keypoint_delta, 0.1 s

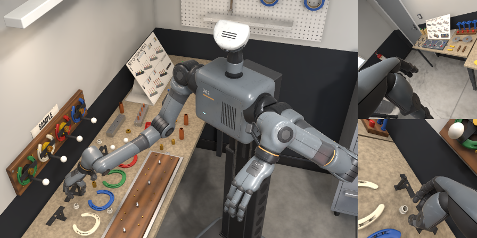R -498 1377 1205, 2 100 0, -98 2 -19, 28, tips 17 25 123, 26 69 125, 6 69 125, -13 40 66. L 153 887 747, 0 100 0, 71 0 71, 96, tips 17 13 122, 29 -106 123, 6 -107 125, -18 -107 121. Base. Camera 2318, -2 63 78, 100 3 0

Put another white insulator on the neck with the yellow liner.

R490509499494501499503500501t500500500i500500500m500499500r500500500 L500500501 B500500500
